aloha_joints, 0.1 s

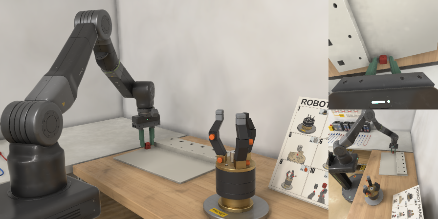R joints -23 60 67 0 53 -53, 645 173 33, 0 0 -100, -97 26 0, 34. Torso joints 529. Base. Camera -393 -896 466, 72 67 -19, 67 -74 -4
[-0.393, 1.051, 1.171, 0.007, 0.917, -0.922, 0.31, 0.529, 0.000, 0.000, 0.000]

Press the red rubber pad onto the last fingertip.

[-0.394, 1.058, 1.173, 0.006, 0.907, -0.922, 0.31, 0.529, 0.000, 0.000, 0.000]
